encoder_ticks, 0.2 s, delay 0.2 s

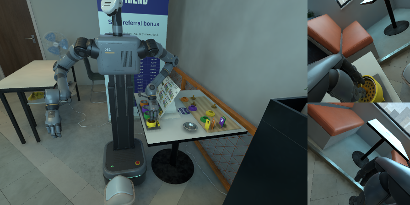R joints -37 47 -3 129 26 -47 18, 374 -369 870, -1 -2 -100, 100 9 -1, 34, tips 17 22 123, 26 72 125, 6 72 124, -13 40 67. L joints -43 58 -43 131 -44 -48 92, 240 212 826, 5 -3 -100, -99 -14 -5, 5, tips 17 -34 124, 24 -57 126, 6 -54 124, -14 -43 57. Torso joints 747. Base. Camera 1183 -6 1484, -85 21 -48, 21 98 5
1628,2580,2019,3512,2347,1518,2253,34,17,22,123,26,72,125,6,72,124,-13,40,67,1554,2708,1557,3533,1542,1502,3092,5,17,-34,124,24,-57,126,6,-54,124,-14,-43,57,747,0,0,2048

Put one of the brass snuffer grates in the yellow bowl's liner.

1627,2580,2021,3514,2348,1517,2253,35,17,21,123,26,73,125,6,72,124,-13,40,67,1566,2701,1549,3513,1536,1507,3102,0,20,-47,120,23,-45,122,6,-52,124,-14,-43,57,746,0,0,2048
